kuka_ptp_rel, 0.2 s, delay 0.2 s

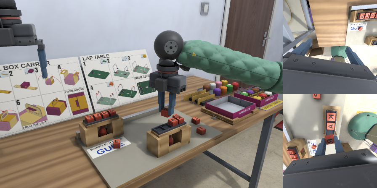R joints 56 22 -66 107 -119 107 131, 680 47 942, 0 0 -100, -84 -54 0, 27. L joints 61 69 -54 113 84 -101 40, 682 456 1096, 0 0 -100, 0 -100 0, 110. Torso joints 752. Camera 122 310 1227, 89 -28 -35, -30 -95 -1

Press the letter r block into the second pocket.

R: PTP_REL {A1 -0.47, A2 0.21, A3 0.21, A4 0.16, A5 -0.40, A6 -0.47, A7 2.29}
R: GRIP(0.0)
